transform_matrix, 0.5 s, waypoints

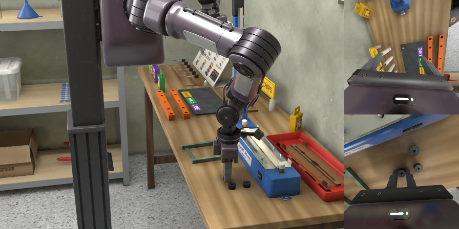R 296 -209 16, 0 0 -100, -23 -97 0, 22. L 412 303 281, 19 -11 -98, -94 27 -22, 110. Base. Camera -105 -1372 726, 18 91 -38, 98 -20 -1
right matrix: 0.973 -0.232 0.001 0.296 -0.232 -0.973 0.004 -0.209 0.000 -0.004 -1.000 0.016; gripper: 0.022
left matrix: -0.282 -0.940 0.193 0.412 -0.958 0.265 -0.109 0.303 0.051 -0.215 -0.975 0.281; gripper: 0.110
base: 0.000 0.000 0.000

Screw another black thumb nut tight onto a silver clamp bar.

right matrix: 0.998 -0.069 -0.001 0.297 -0.069 -0.998 0.003 -0.208 -0.001 -0.003 -1.000 0.046; gripper: 0.000
left matrix: -0.283 -0.939 0.195 0.412 -0.958 0.266 -0.108 0.304 0.049 -0.217 -0.975 0.280
